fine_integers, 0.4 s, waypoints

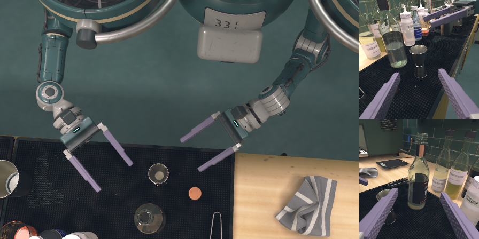R 452 -244 153, 70 68 -22, 70 -72 -1, 80. L 378 -60 101, 54 -77 -34, -82 -58 1, 72. Camera 556 -75 1015, -27 -3 -96, -8 100 -1
45157,-24391,15322,-19848,-7934,-15825,8000,37850,-6049,10116,19678,-10123,13729,7242

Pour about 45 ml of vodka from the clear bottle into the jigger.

43466,-25932,16722,-19804,-7960,-15817,8000,37843,-6095,10071,19675,-10142,13728,7242
